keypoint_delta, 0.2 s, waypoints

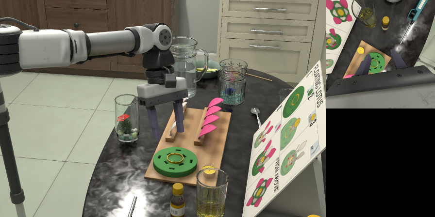R 13 576 942, 14 95 -27, -87 -2 -50, 56. Camera 742, 0 48 88, 100 0 0

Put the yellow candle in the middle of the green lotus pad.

R514522512513496532548497490
